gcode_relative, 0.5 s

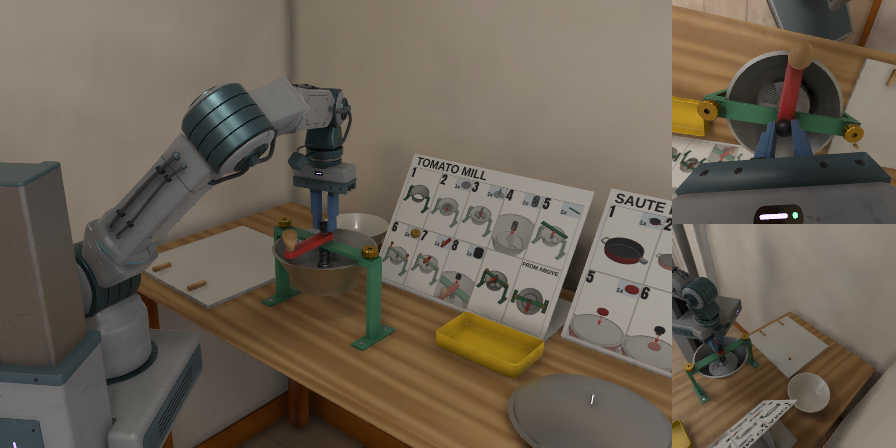R 316 -341 204, 0 1 -100, 35 94 1, 21. Camera -849 -505 656, 93 11 -36, 12 -99 0

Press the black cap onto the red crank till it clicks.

G91 G1 X0.0 Y0.8 Z-10.0 A0.0 B0.0 C0.0 S0.0
